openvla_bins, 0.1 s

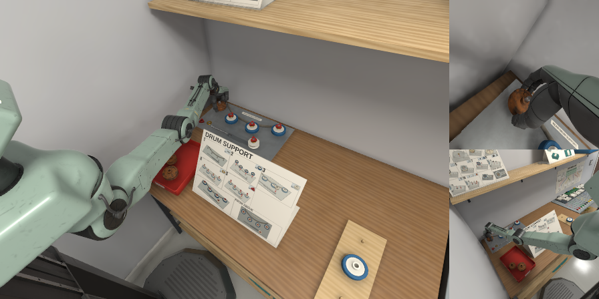R -28 -264 1298, 10 65 76, 43 -71 55, 66, tips 20 13 149, 31 98 150, 8 99 150, -13 50 71. Base. Camera 855, -10 -64 -76

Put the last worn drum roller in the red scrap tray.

127 124 124 128 128 128 114 128 128 128 128 128 128 128 128 128 128 128 128 128 128 128
